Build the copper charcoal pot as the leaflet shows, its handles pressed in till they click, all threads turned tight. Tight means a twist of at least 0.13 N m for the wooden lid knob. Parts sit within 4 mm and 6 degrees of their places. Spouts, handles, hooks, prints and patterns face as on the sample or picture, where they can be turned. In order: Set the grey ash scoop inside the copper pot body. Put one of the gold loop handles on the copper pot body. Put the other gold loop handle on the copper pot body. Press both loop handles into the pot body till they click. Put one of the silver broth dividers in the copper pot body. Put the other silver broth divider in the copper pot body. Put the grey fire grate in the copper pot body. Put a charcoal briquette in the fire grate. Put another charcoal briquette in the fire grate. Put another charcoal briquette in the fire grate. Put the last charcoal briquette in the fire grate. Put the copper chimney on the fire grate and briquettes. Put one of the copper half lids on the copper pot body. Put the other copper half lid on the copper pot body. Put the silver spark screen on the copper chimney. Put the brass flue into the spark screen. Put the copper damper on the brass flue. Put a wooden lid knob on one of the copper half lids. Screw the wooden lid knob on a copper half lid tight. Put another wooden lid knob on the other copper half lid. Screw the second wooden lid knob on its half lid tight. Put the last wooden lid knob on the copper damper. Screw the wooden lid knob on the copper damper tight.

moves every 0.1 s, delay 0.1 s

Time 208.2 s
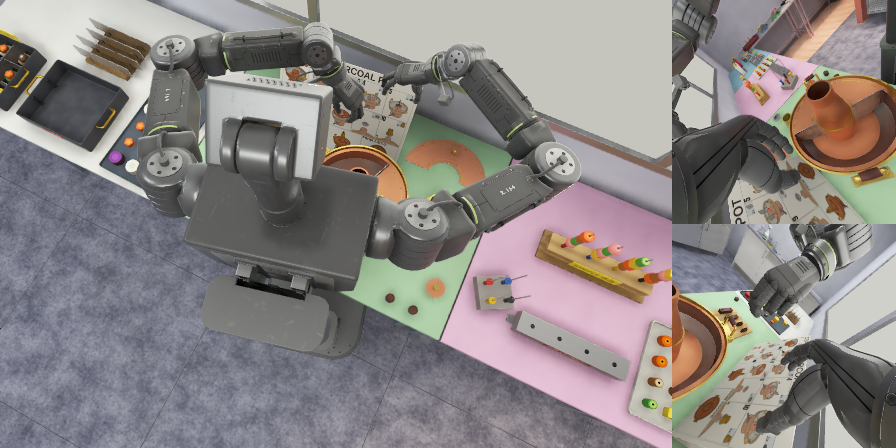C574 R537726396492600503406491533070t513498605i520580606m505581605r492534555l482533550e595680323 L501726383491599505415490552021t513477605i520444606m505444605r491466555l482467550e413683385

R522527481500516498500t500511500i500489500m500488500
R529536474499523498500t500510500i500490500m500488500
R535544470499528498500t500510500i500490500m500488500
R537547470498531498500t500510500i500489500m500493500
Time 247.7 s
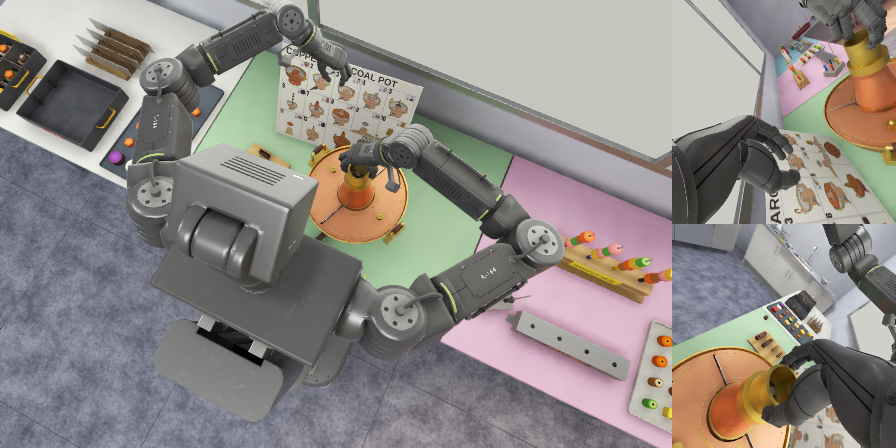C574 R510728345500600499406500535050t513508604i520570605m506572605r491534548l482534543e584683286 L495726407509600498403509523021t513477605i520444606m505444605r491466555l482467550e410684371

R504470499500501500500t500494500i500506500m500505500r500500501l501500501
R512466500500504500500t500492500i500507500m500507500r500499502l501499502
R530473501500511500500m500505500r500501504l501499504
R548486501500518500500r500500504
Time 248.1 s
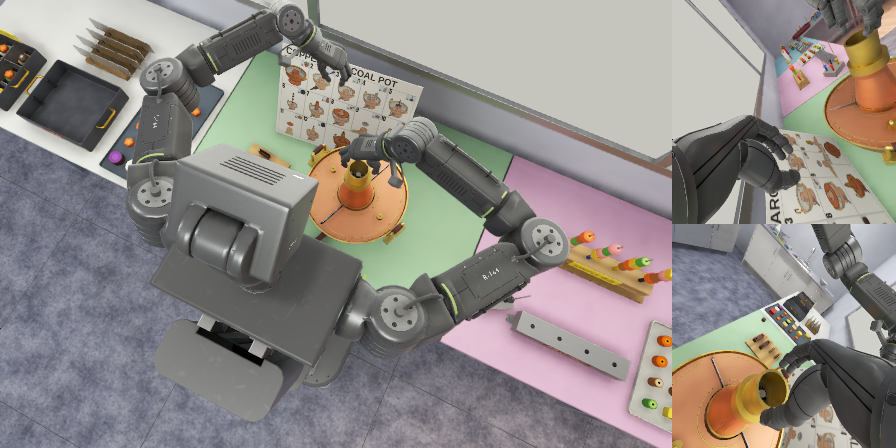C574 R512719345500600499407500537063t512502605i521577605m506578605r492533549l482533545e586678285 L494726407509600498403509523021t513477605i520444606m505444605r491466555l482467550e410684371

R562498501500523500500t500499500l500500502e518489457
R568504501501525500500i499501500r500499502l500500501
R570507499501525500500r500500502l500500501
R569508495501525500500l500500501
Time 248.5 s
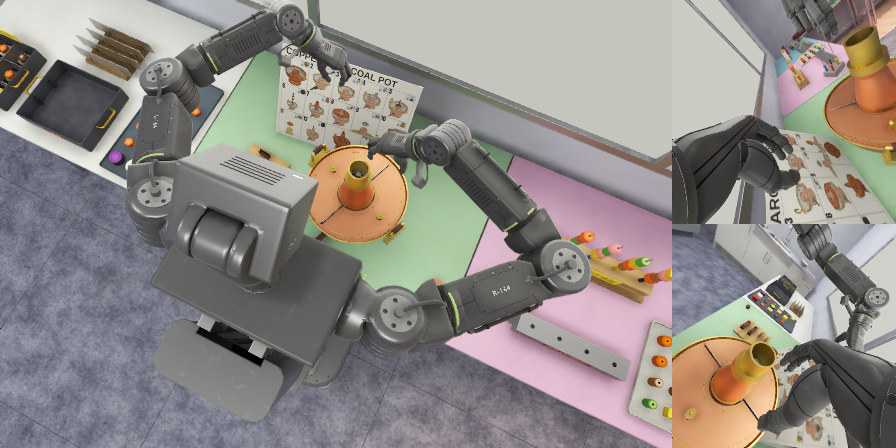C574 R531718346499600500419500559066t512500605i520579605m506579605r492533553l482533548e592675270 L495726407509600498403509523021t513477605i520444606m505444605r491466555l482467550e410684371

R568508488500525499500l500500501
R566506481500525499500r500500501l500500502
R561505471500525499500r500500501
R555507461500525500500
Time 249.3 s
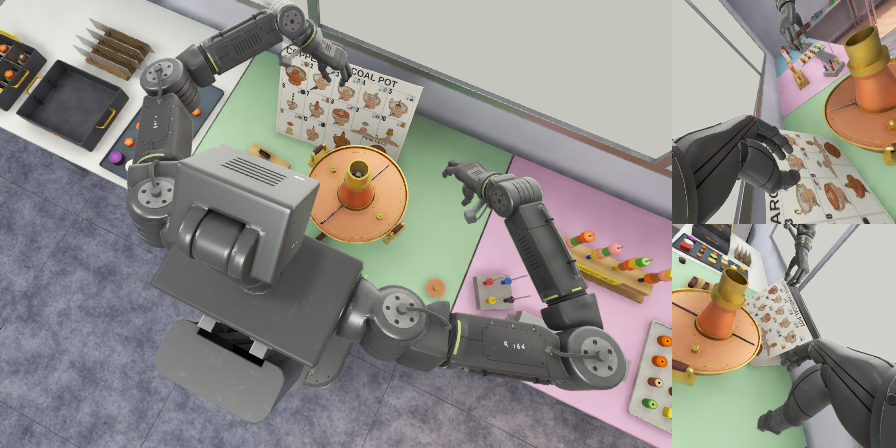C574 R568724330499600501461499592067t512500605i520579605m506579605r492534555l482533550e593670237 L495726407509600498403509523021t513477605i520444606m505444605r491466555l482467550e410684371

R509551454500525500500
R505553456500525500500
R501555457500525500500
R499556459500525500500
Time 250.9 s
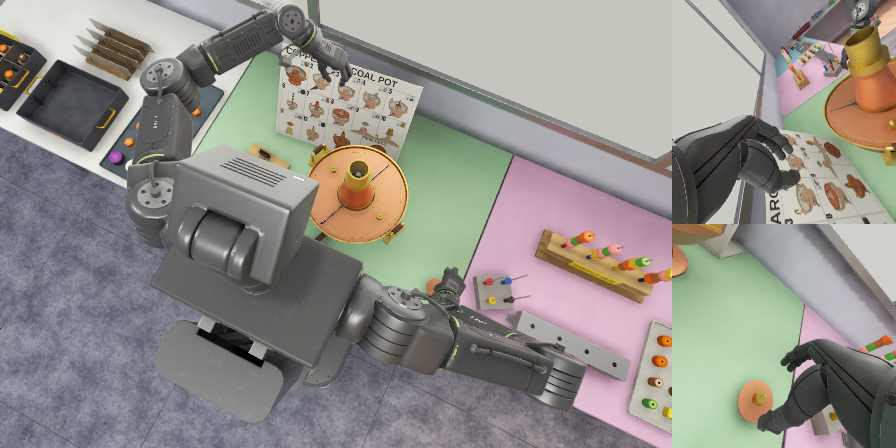C574 R572792284500600501557500582066t512500605i520579605m506579605r492534555l482533550e588687233 L495726407509600498403509523021t513477605i520444606m505444605r491466555l482467550e410684371

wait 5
R499499500
hold
hold
R498506499t500505500i500495500m500494500
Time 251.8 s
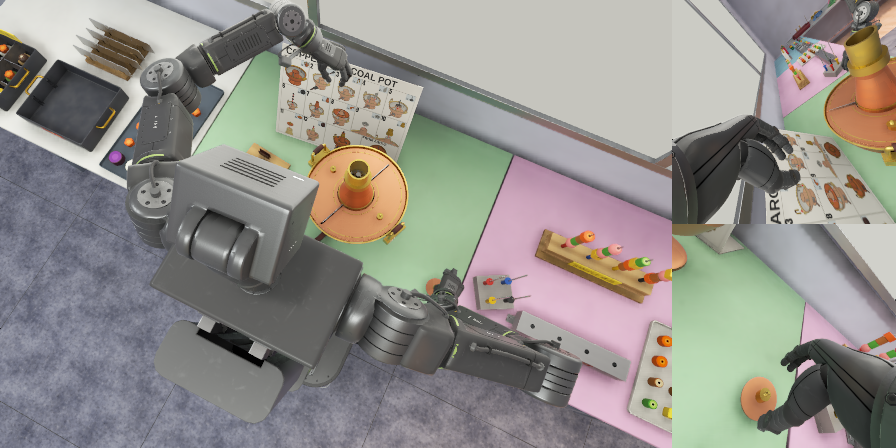C574 R572794284500600500557500582066t512500605i520579605m506579605r492534555l482533550e588688234 L495726407509600498403509523021t513477605i520444606m505444605r491466555l482467550e410684371

R497512498t500511500i500489500m500489500
R497517498t500511500i500489500m500488500
R498517499t500511500i500489500m500488500
R498517499t500509500i500495500m500495500
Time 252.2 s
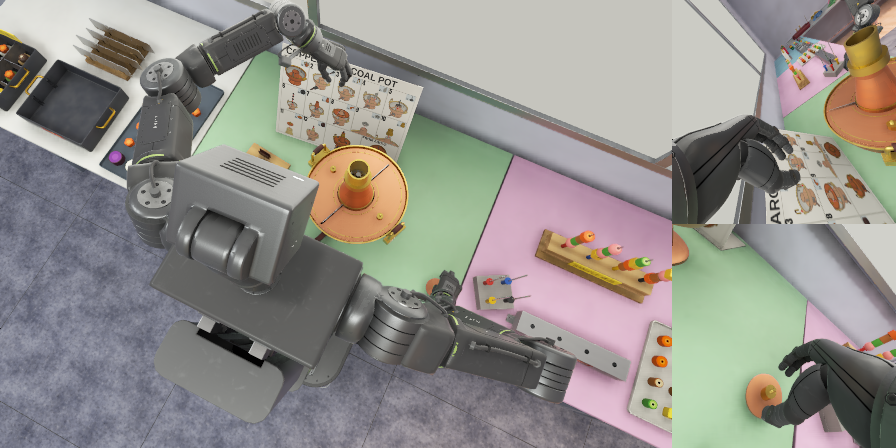C574 R571798283500600501557500582046t513510605i520568605m506568605r492534555l482533550e587691235 L495726407509600498403509523021t513477605i520444606m505444605r491466555l482467550e410684371

R499515499t500503500i500495500m500495500
R499510500t500503500i500496500
R499505499t500501500i500498500m500498500
Rt501508499i500496499m500496499r500500499l500500499
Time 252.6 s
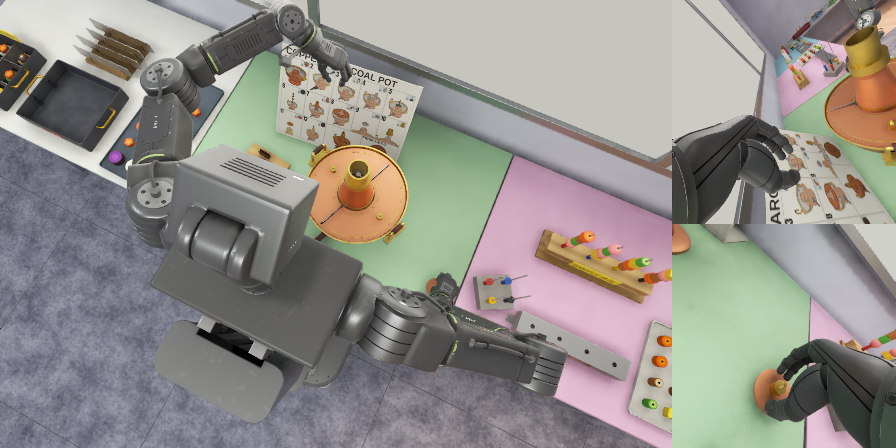C574 R571803283500600500557500582033t513516605i520562605m506561605r492534555l482533550e586695237 L495726407509600498403509523021t513477605i520444606m505444605r491466555l482467550e410684371

Rt500501500i500499500m500499500r500500501l501500500
Rt500501500
Rr500500501
Rt500504500i500495500m500495500
Rt500505500
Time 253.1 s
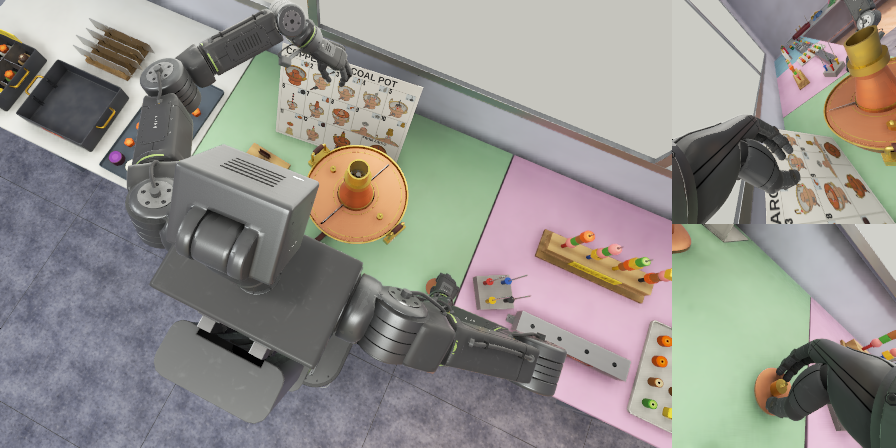C574 R571803283500600500557500582029t513519605i520561605m506560605r492533556l483533550e586695237 L495726407509600498403509523021t513477605i520444606m505444605r491466555l482467550e410684371

Rt500505500i500494500m500495500
Rt500505500i500495500m500495500
Rt500504500i500495500m500495500
Rt500504500i500494500m500495500
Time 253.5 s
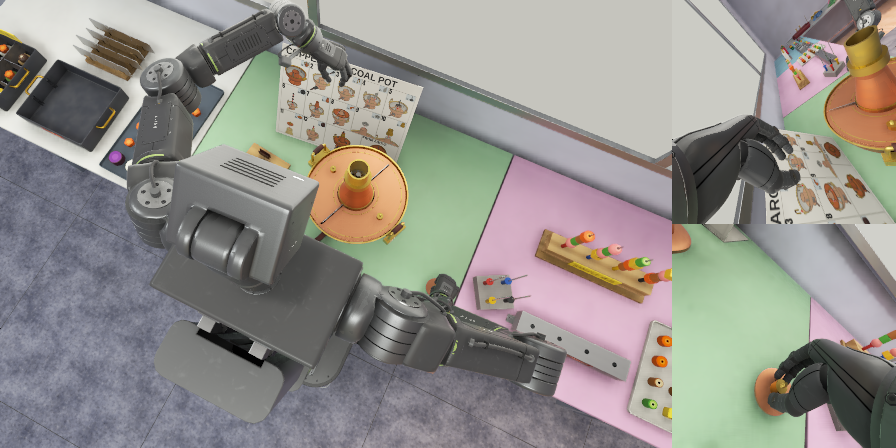C574 R571803283500600500557500582016t513525605i520553606m506553605r492533556l483533550e586695237 L495726407509600498403509523021t513477605i520444606m505444605r491466555l482467550e410684371

Rt499500500i500494500m500499500
Ri500494500
Rt500507498i500498499m500496498r500500499
Rt501513496i499497498m499494497r500500498l500500498
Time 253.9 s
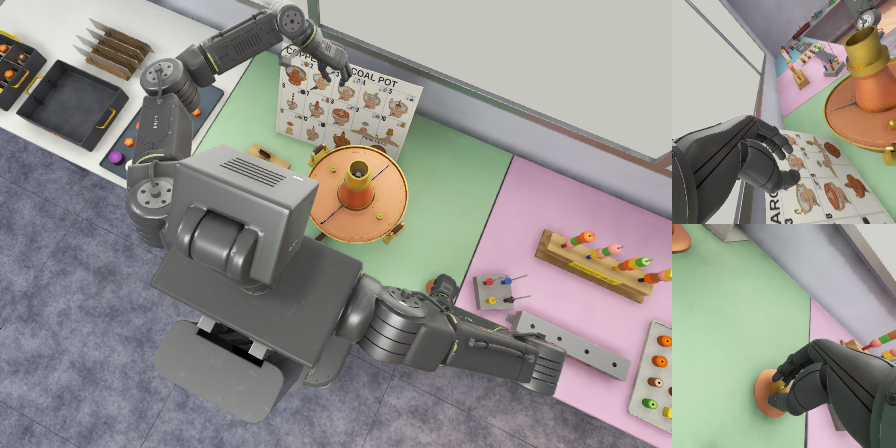C574 R571803283500600500557500582013t512524605i520548606m506552606r492533556l483533550e586695237 L495726407509600498403509523021t513477605i520444606m505444605r491466555l482467550e410684371

Rt502514496m499494498r500500497
Ri499496498
R499494500t501511497m500494498r500500498l501500498
R499484500r500500498
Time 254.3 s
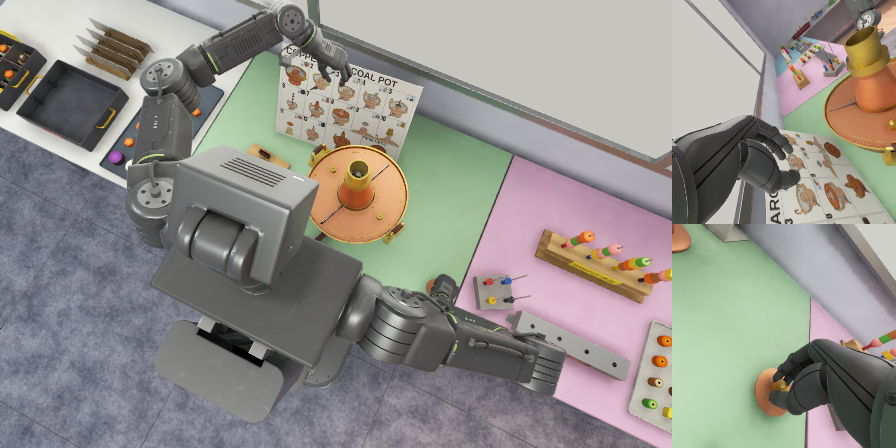C574 R571803283500600500557500582011t513527604i520549605m505551606r492533553l482533548e586695237 L495726407509600498403509523021t513477605i520444606m505444605r491466555l482467550e410684371

R500471503500498500500m500493497r500500498l501500498
R500458507500494500500
R500448515500488500500r500500498l500500498
R501441523500482500500
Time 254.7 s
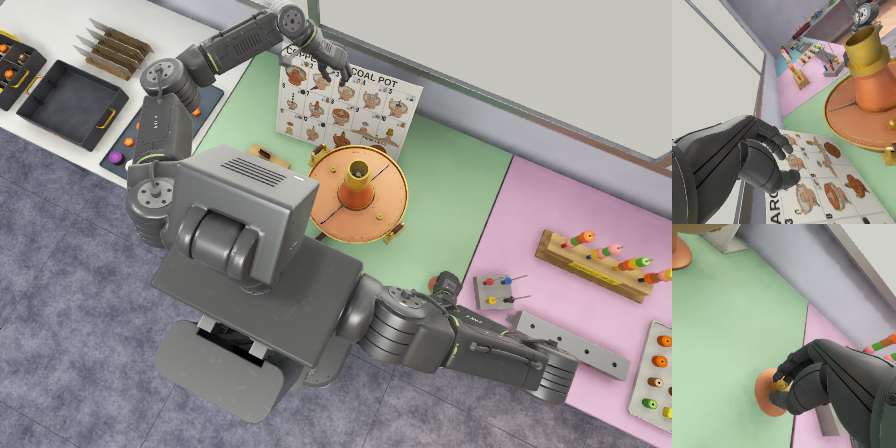C574 R571791285500600500553500585011t513527604i520549605m505551606r492533551l483533546e588686233 L495726407509600498403509523021t513477605i520444606m505444605r491466555l482467550e410684371

R501438529500478500500t501513496i499494498m500492497r500500498l500500498
R501437533500476500500t501515495r500501498l500501499
R501438534500475500500i499493498m500491496l500501499
R502438535501475500500
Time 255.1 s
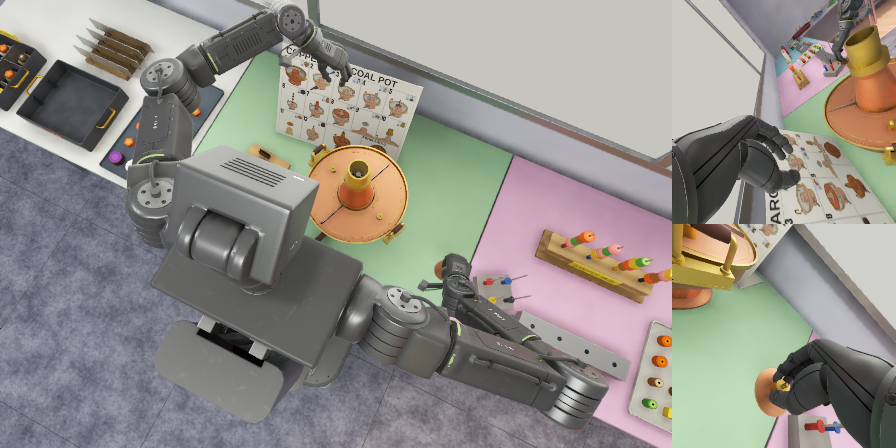C574 R572771295500600499530501595010t513527604i520549605m505551606r492534548l482533544e589673227 L495726407509600498403509523021t513477605i520444606m505444605r491466555l482467550e410684371

R502438535501475500500r499501499l500501499
R501438536501475500500
R500439536501475500500
R499439537501475500500
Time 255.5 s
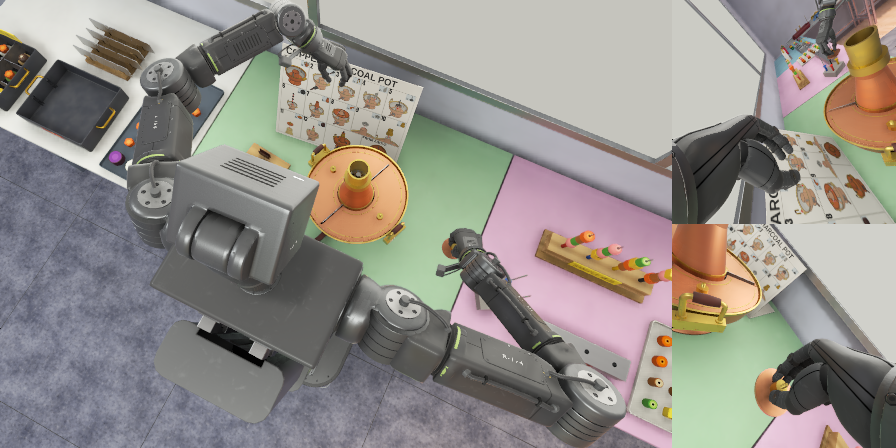C574 R573751307501600499503501600010t513527604i520548605m506551606r491535548l482534543e589667223 L495726407509600498403509523021t513477605i520444606m505444605r491466555l482467550e410684371

R496440538501475501500
R494441540500475501500t502515495r500501499l500501500
R489444542500475501500
R485447544500475501500e513507539
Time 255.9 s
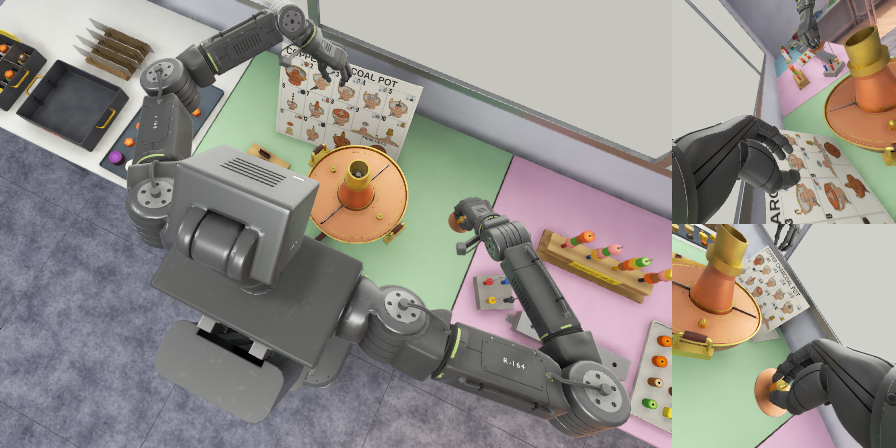C574 R572732320500600500475500597010t513527604i520548605m506551606r491535547l482535543e590667228 L495726407509600498403509523021t513477605i520444606m505444605r491466555l482467550e410684371

R478454546500475500500e512509549
R470464548500475500500e511509559
R459476547500475500500e508511563
R449486542501475500500e503511566
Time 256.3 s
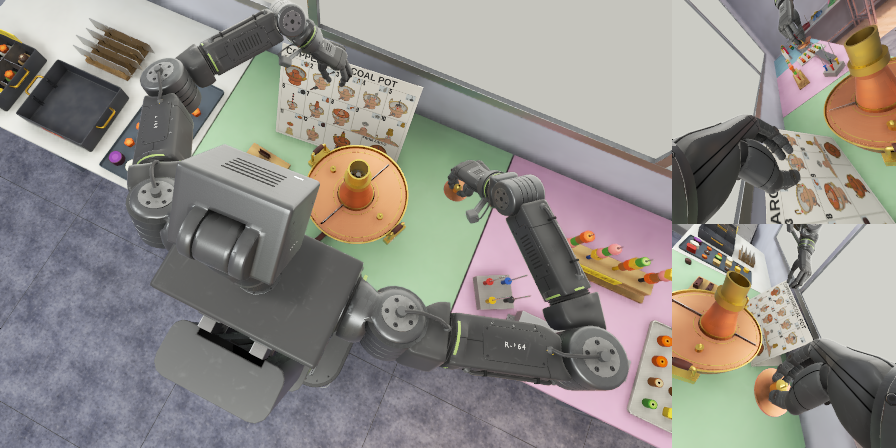C574 R565720334500600500452501588010t513527604i520548605m506551606r491536547l482535543e593669240 L495726407509600498403509523021t513477605i520444606m505444605r491466555l482467550e410684371

R441491534501475500500e499510562
R435493524501476500500e496509556
R431492514500476500500e493507553
R430491506500476500500e491507549
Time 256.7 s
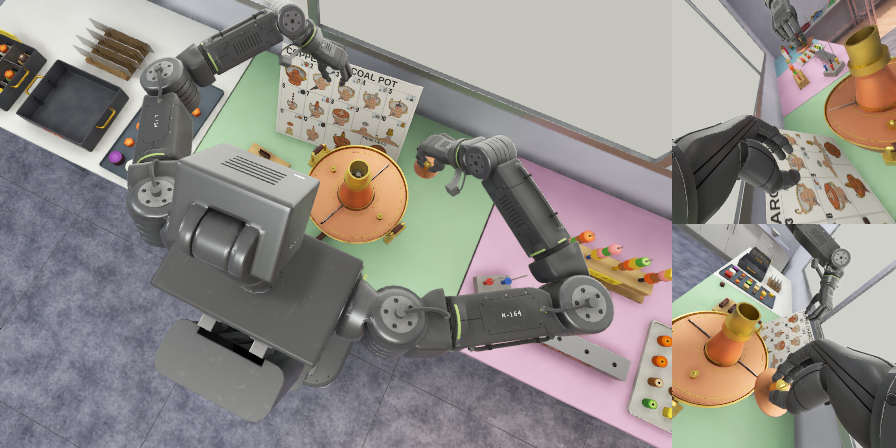C574 R543717346500600500427500568010t513527604i520548605m506551606r491536547l482535543e593673264 L495726407509600498403509523021t513477605i520444606m505444605r491466555l482467550e410684371

R429490501500476501500e488504549
R430491498500476501500
R435494497500478501500
R443500496500481500500
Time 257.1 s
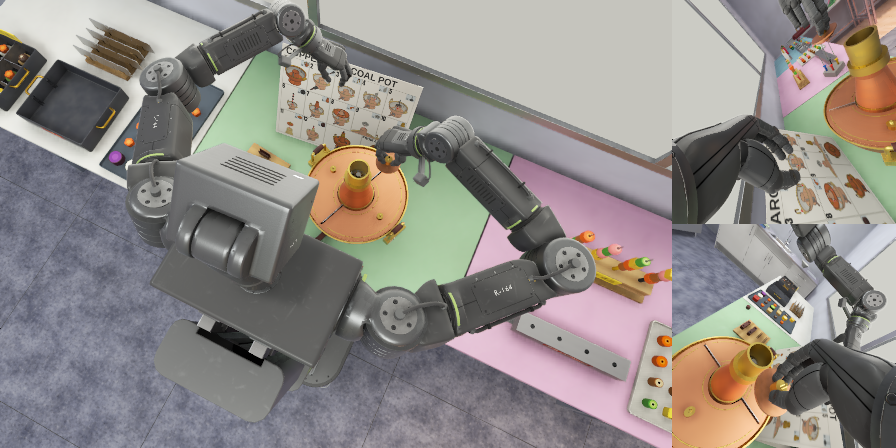C574 R523715346500600500413500549010t513527604i520548605m506551606r491536547l482535543e590674276 L495726407509600498403509523021t513477605i520444606m505444605r491466555l482467550e410684371

R458506496500486500500
R473512496
R487513497
hold
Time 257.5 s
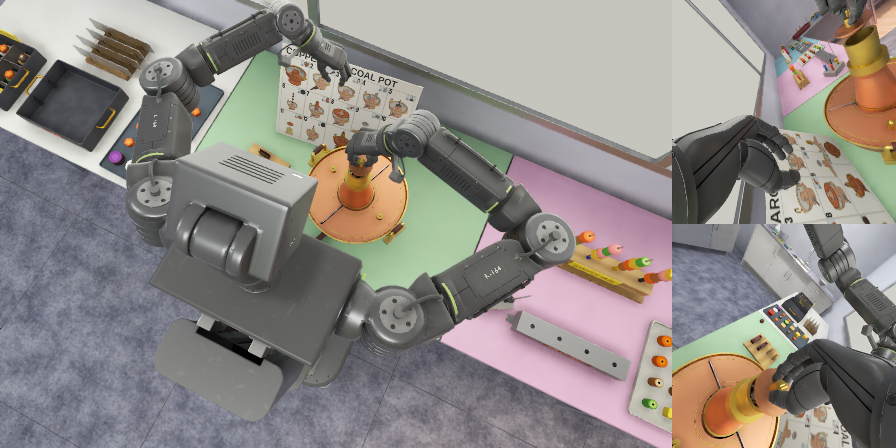C574 R510717346501600499406501535010t513527604i520548605m506551606r491536547l482535543e585676287 L494726407509600498403509523021t513477605i520444606m505444605r491466555l482467550e410684371

hold
hold
hold
R500501498503500501500
R501502497505500502500
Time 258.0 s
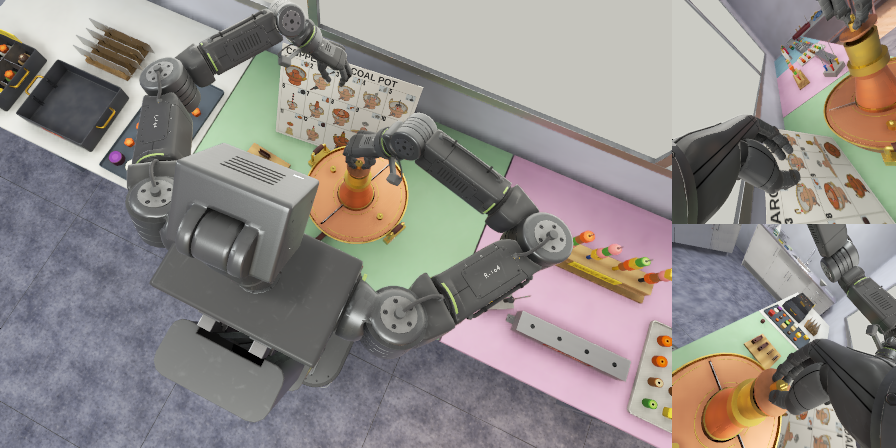C574 R509719345500600500406500535010t513527604i520548605m506551606r491536547l482535543e585677288 L495726407509600498403509523021t513477605i520444606m505444605r491466555l482467550e410684371

R501504497
R501506497
R500507498
R500508499
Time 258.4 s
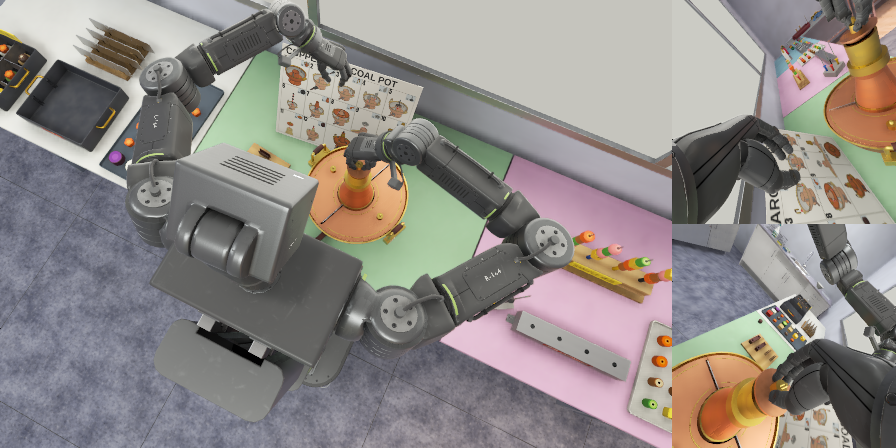C574 R509720345498600504406497535010t513527604i520548605m506551606r491536547l482535543e585679285 L495726407509600498403509523021t513477605i520444606m505444605r491466555l482467550e410684371

hold
hold
hold
hold
